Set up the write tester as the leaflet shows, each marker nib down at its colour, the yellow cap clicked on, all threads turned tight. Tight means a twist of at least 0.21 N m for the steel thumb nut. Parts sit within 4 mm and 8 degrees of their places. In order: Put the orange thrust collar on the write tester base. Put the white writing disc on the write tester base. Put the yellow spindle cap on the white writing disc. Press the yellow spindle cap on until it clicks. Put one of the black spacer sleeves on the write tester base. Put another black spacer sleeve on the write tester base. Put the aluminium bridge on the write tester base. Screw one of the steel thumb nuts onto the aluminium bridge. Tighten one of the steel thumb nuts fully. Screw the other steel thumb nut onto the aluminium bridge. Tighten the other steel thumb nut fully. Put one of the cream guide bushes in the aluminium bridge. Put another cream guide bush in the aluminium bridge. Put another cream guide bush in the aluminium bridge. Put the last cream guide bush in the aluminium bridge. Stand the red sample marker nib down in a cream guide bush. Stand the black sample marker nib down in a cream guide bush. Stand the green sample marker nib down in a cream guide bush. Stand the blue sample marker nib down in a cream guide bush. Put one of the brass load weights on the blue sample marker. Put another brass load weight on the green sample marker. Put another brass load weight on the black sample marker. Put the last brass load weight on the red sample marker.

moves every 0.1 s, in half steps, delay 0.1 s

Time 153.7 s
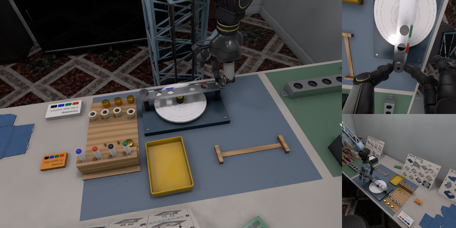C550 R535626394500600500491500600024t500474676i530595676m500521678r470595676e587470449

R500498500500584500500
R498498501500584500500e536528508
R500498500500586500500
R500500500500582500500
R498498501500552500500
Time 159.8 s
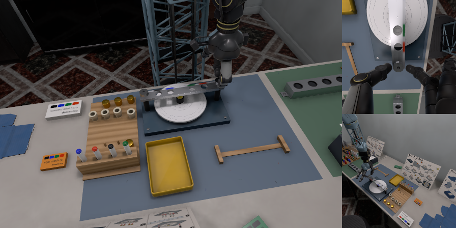C550 R534624394500600500491500600036t500469676i530619662m500528678r470624657e502451432

R500500500
hold
R500502500
R500502500
hold
hold
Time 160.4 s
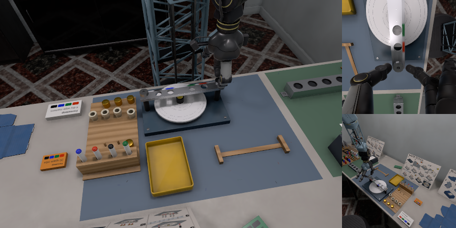C550 R534625394500600500492500600036t500469676i530619662m500528678r470624657e502451432

R500504500t500501500m500499500
R502506499t500505500m500495500
R502504499
R500502500500508500500t500505500m500495500
R500500500500546500500t500501500m500495500e528494504
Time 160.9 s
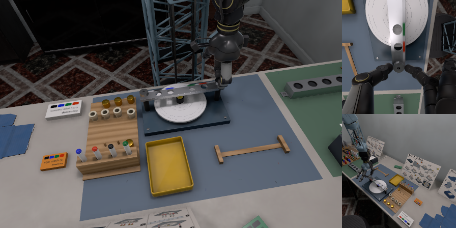C550 R535625394500600500494500600028t500473676i530619662m500524678r470624657e503452431

R501500502500588500500m500499500
R502500501500608500500t500505499i500505496m500494498r500498502
R500500500501610502500t500509497i500501499m500489496r500493506
R498500499501610502500t500512496i500496503m500485494
R500498500501610502500i500492506r500492506
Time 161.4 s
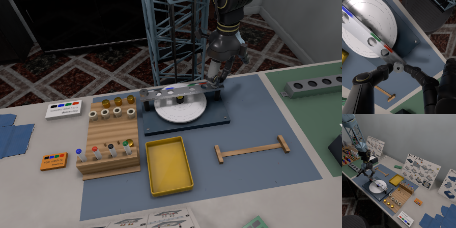C550 R535626393501600500578499562024t500474676i530617664m500522678r470619662e515450433

R500498500500610500500t500511497i500494505m500484495r500492506
R498498501498610501500i500497502m500485495r500492506
R499498502501610502500i500499501r500492505
R501500502501610502500m500484494r500492505e555500511
R500500500501610502500i500497502r500492505
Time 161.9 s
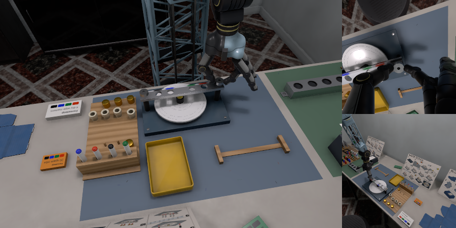C550 R535626393501600500593499463024t500475676i530609669m500522678r470607670e527450436

R501498502501610502500i500498501r500492505
R501498502500610500500
R500500500500608500500i500498501r500497501
R501500502501608502500i500496502e560508511
R501498502501610502500r500499500
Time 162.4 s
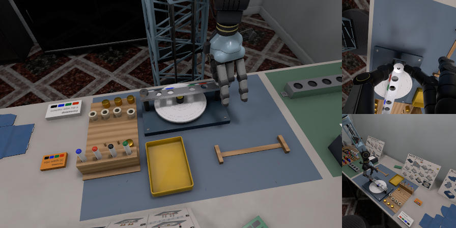C550 R534626393500600500514500401024t500475676i530605672m500522678r470599675e541451439

R501498502499610502500i500496502r500497501
R499498502500610500500i500496502r500496502
R501500502500608500500
R500500500501604502500i500496502r500498501
R500498500501602502500e565518514
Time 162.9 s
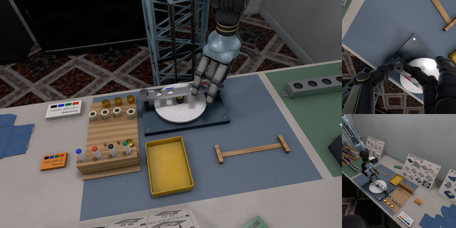C550 R534626393500600500422500438024t500474676i530600674m500522678r470595676e555454442

R500498500499600502500
R500498500498598501500i500498501
R500498500500598500500
R500498500500596500500
R500498500501592502500e556526513
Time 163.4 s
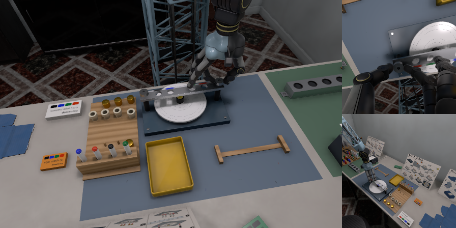C550 R534626394500600501404500527024t500474676i530597676m500522678r470595676e569460445

R500498500499592502500
R500500500498590501500
R500498500500588500500
R500498500500588500500e547530511
R500498500501588502500
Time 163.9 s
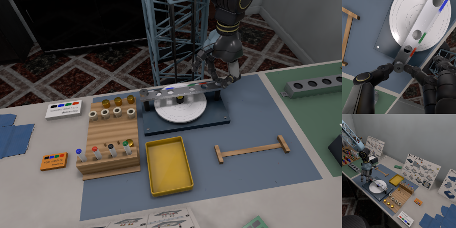C550 R535626394500600501457500590024t500475676i530597676m500522678r470595676e582467448

R500498500500588500500
R498498501500586500500
R498498501500584500500
R500498500499584502500e536532510
R500498500501586502500
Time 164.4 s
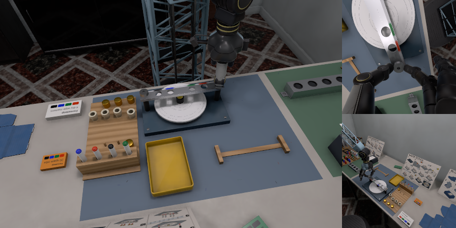C550 R535626394501600500537500593024t500475676i530597676m500522678r470595676e592475450

R500498500500582500500
R498498501500556500500
hold
hold
hold
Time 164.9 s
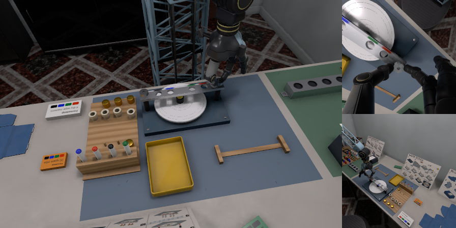C550 R535626394501600500571499570024t500475676i530597676m500522678r470595676e596478451

R500494500t500507498m500491497
R500492500t500501500m500498500
Rt500499500m500501500e504500507
R499494502500494500500
R499498502500464500500t500499499m500500499
R498500501500432500500t500499500m500501500e477478494
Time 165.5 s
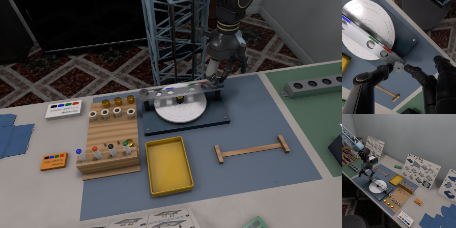C550 R535625394500600500567499574027t500473676i530597676m500523678r470595676e595477452

R498500501500418500500t500496500m500504500
R502500499500416500500m500504500
R500500500500416500500i500503498r500504498e469476493
R498500501500414500500t500499500i500515491r500516491
R498500501500412500500i500517490r500522487
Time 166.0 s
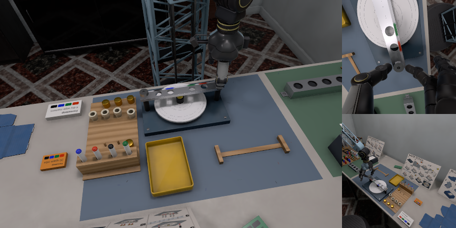C550 R535625394500600500496500600035t500469676i530599675m500527678r470597675e586469450

R500500500502412499500i500516490r500519488e462474490
R498500501502412499500i500514490r500514490
R500500500499412498500i500510492r500509493e462476490
R500500500499412498500i500507494
R500500500500410500500
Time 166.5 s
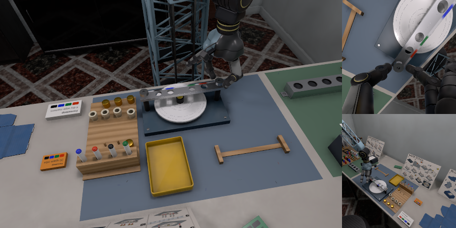C550 R534625394500600500423500563035t500469676i530622659m500528678r470623659e575462447

R500500500500408500500r500501499
R498498501500406500500i500501499r500501499
R498498499502404499500
R499498498502402499500r500502498
R501500498499402498500
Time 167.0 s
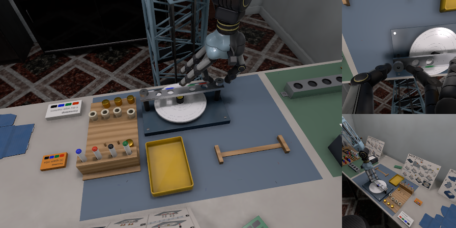C550 R534625393499600500402499479035t500469676i530624657m500528678r470623659e562456444

R501500502499400498500
R500498500502398499500
R500498500502394499500r500503497e453488491
R500500500500392500500
R500500500499390498500
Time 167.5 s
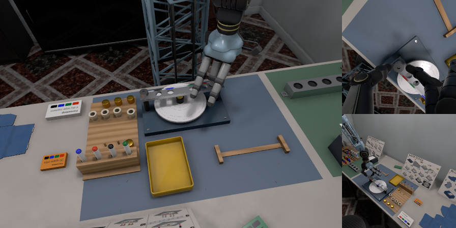C550 R535625393499600500464500407035t500469676i530625657m500528678r470623659e547451441

R500500500501390498500
R500498500502390499500
R502498499500392500500
R500500500499392498500
R498500501501390498500
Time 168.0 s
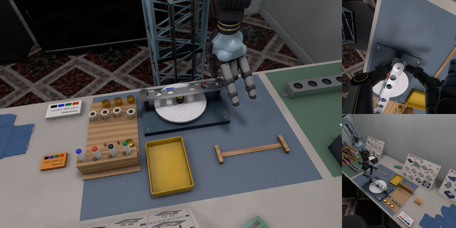C550 R535625393500600499563500423035t500469676i530625657m500528678r470622659e533449438

R500500500502390499500
R502500501500392500500e462500492
R502500501499392498500
R498500501499390498500
R498500501500390500500
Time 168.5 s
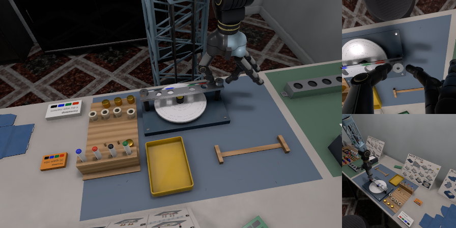C550 R535625393500600500599500517035t500469676i530625657m500528678r470622659e520449435

R501500502502392499500
R501498502502392499500e454504493
R498500501499392498500
R500500500499390498500
R500500500500394500500
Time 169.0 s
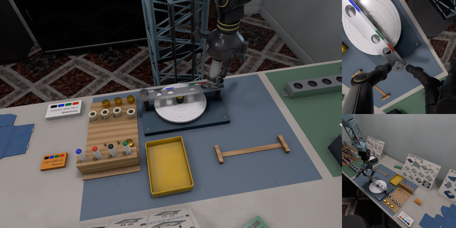C550 R535625394500600500534500594035t500469676i530625657m500528678r470622659e507451433

R498500499500428500500
R500500500
hold
hold
R500502500500500500500t500502499m500499500r500502498
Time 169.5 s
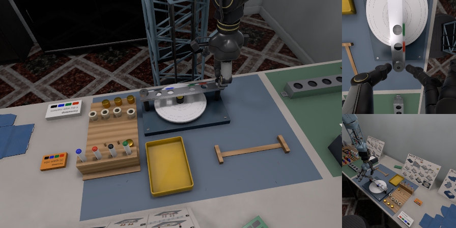C550 R535625394500600500492500600035t500469676i530625657m500528678r470622659e503451432

R500506500t500506499m500496500
Rm500495500
R500502500500508500500t500505500m500495500r500503497
R501500502500548500500t500499500m500495500
R501500502500590500500t500504499i500499501m500493498r500503497e544492508
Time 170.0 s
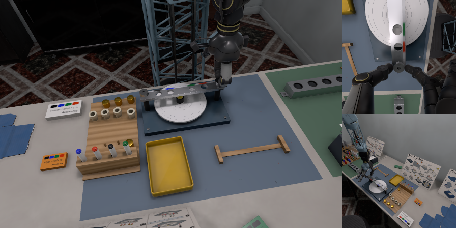C550 R535626394500600500499500600027t500473676i530625657m500524678r470621660e505452431

R502500499500608500500t500516494i500495504m500478491r500500499
R500498500500610500500t500526489i500493506m500466482r500497503
R500498500500610500500t500529488i500492506m500462480r500494505
R500498500501610502500t500529488i500492506m500462480r500494505
R500498500501610502500t500528488i500492506r500493505
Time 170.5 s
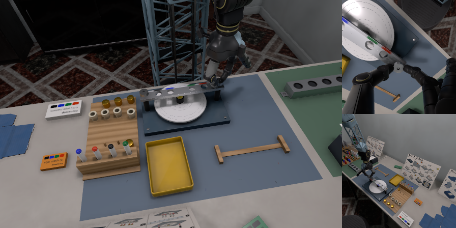C550 R535626393501600500585499553022t500475675i530617663m500520677r470616665e518450434

R500498500500610500500i500492505e553496511
R500498500500608500500i500492505r500496503
R500498500501608502500i500492505m500461480r500495503
R500498500501610502500i500492505r500496502
R501498502501610502500i500492505r500499501
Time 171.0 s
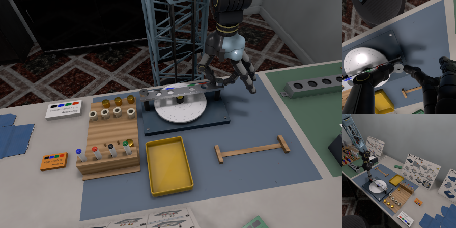C550 R535626393501600500588499453022t500475675i530605671m500521677r470607671e531450436

R501498502501608502500i500493503r500497502
R501498502501608502500
R501498502501610502500i500497501r500499501
R501498502501610502500
R501498502499610502500i500498501
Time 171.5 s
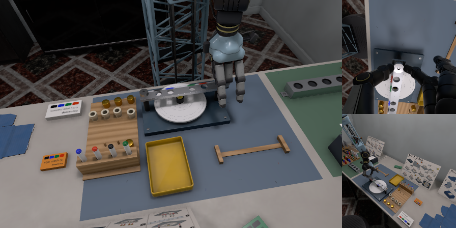C550 R534626393500600500503500400022t500475675i530596675m500521677r470605672e544452439

R501498502500608500500r500502498
R501498502500606500500e558514514
R500498500501604502500r500501499
R501496502501602502500r500495502
R501498502500600500500
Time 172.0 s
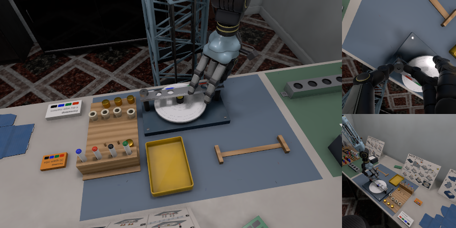C550 R534626393499600500416499445022t500476675i530595676m500521677r470606671e559456443

R498498501500586500500r500494503
R500496500500568500500r500494503
R500496500500558500500r500494503
R500498500500554500500e534514509
R501496502500554500500
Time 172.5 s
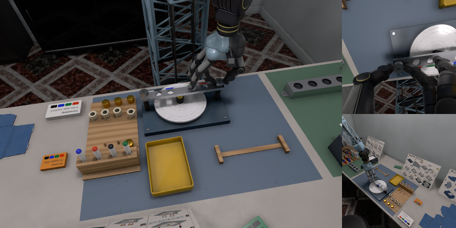C550 R534626394500600501401500514022t500476675i530595676m500521677r470596676e570460445

R501496502500554500500
R498498501500554500500
R500496500500554500500
R501496502498556501500
R498496501498556501500
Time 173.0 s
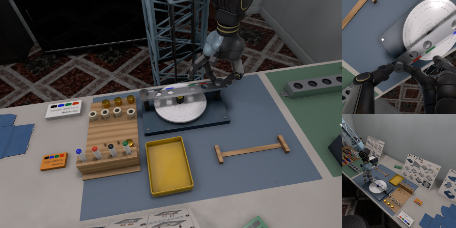C550 R535626394500600501421499561022t500476675i530595676m500521678r470595676e577464447

R501496502500554500500e531518507
R500496500500554500500
R501496502500554500500
R499496502500554500500
R500496500500554500500
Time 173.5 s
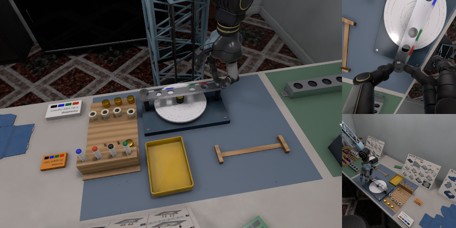C550 R535626394500600501463499593022t500476675i530595676m500521677r470595676e584469448

R501496502498556501500
R501496502498556501500e524516510
R500496500500554500500
R500496500500554500500
R501496502498556501500
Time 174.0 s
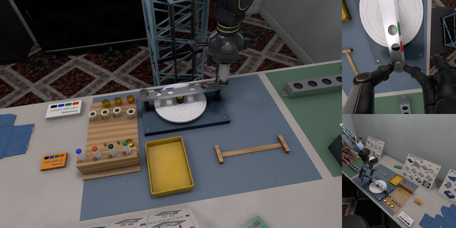C550 R535626394500600501514499599022t500476675i530595676m500521678r470595676e590473449

R501496502498556501500e524518510
R500496500500556500500
R500496500500556500500
R500496500500556500500
R501496502500540500500
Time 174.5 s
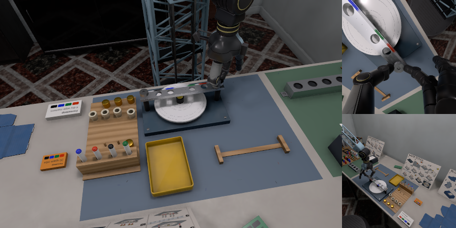C550 R535626394501600500562499579022t500475675i530595676m500521678r470595676e596478451

hold
hold
R497492505t500525489m500465482
R497490505t500511496m500483494
Rt500499500m500499500
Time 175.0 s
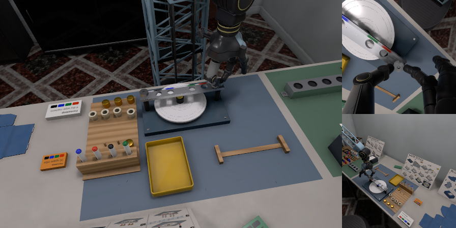C550 R535626393501600500571499570022t500475675i530595676m500521677r470595676e596478451

R495492506498494501500m500501500
R497494505500464500500e493490504
R499498502500432500500t500500499m500500499
R498502501500418500500t500499500m500501500
R498500501500414500500t500496500m500504500
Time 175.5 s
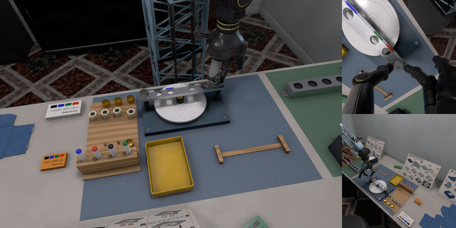C550 R535625394501600500544500590026t500473675i530595676m500523678r470595676e592474451

R498500501500414500500t500495500e471476494
R500498500500414500500t500496500
R500500500500414500500t500499500i500514492m500502500r500514492
R498498501500412500500i500517491m500502500r500519489
R498500501500412500500i500517490r500523486
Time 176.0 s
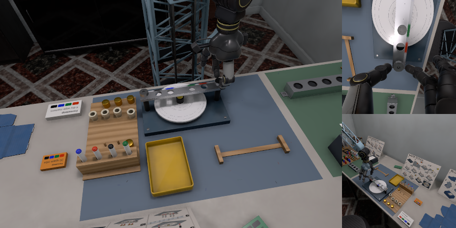C550 R535625394500600500463500593035t500469675i530602673m500527678r470602673e582466449

R500498500500410500500i500515490r500516489e464476492
R499498498500410500500i500513490r500510492
R500500500500410500500i500510492
R500500500502408499500r500502498
R500498500502406499500r500505496
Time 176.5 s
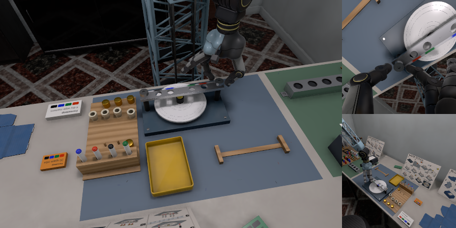C550 R534625394500600500405500533035t500469675i530623658m500528678r470621661e570460446

R500500500500406500500
R498500501500406500500r500503497
R498498499499404498500
R499498498501400498500e449484490
R500500500502398499500
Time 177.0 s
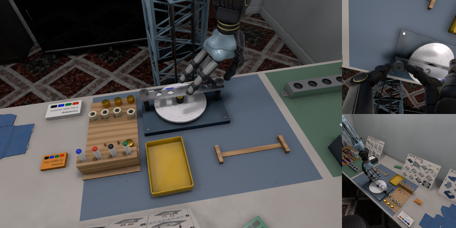C550 R534625393500600500417500445035t500469675i530624657m500528678r470625657e556454443

R502500499500408500500
R500498500500446500500
hold
hold
R502500499500500500500
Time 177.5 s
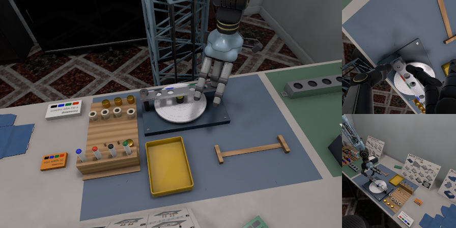C550 R534625393499600500457499410035t500469675i530624657m500528678r470625657e550452442

hold
R500500500
R500502500t500501500m500498500
R500504500t500505500m500495500
R500506500t500508500
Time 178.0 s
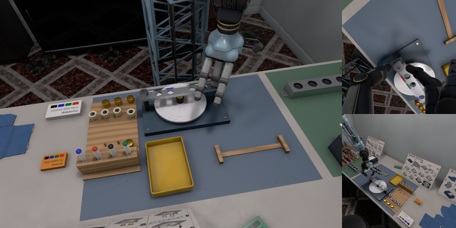C550 R534625393499600500457499410034t500470675i530624657m500527678r470625657e550452441

Rt500509500m500495500
R500502500t500499500m500495500
Rt500504498i500499501m500491497r500499501
R498502499500506500500t500515494i500494505m500476490r500493506
R498500501500528500500t500526489i500493506m500463481
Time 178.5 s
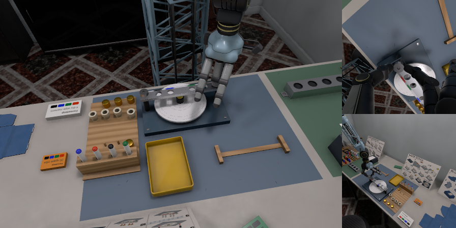C550 R534626393499600500456499410024t500474675i530623659m500521677r470623658e551453441

R500500500500548500500t500528488i500492506m500461480r500492506
R500500500500556500500i500492506r500492506
R498500501500560500500i500492506m500461480r500492506
R498500501500560500500i500492505r500492505
R501500498500482500500i500492505r500492505
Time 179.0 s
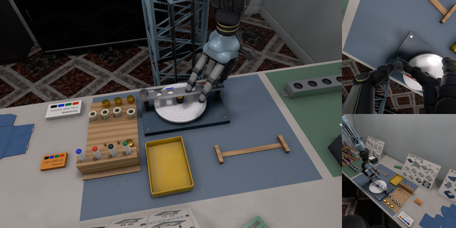C550 R534626394500600501418500443022t500476675i530610668m500521677r470610668e557455442

Ri500492505r500492505
Ri500492505r500492505
Ri500492504r500492505
hold
R505500494t500516494i500499500m500475489r500499500
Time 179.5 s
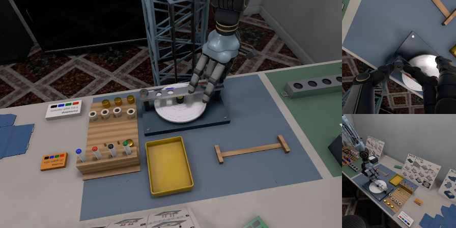C550 R534626394500600501429500429021t500477675i530598675m500520677r470599675e554454441

R507496494t500503499i500504498m500495499r500503498
R507494494t500499500m500501500
hold
Rt500499500
Rt500499500m500499499
